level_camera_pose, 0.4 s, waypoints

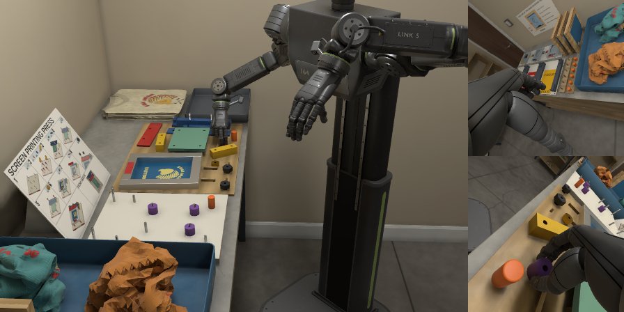R -56 932 1819, 1 100 0, -7 0 -100, 22, tips 13 19 105, 20 52 106, 5 54 105, -9 34 54, -18 33 49. L 142 470 973, 0 100 0, 76 0 66, 81, tips 13 10 103, 18 -89 104, 3 -90 105, -11 -90 102, -24 -88 86. Base. Camera 962, -1 48 88, 100 2 0
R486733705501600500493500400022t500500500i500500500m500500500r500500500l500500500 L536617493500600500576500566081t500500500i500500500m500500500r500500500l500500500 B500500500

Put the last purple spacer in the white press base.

R486729704501600500493500400007t502521494i498489496m500490496r500500497l501500497 L535617493
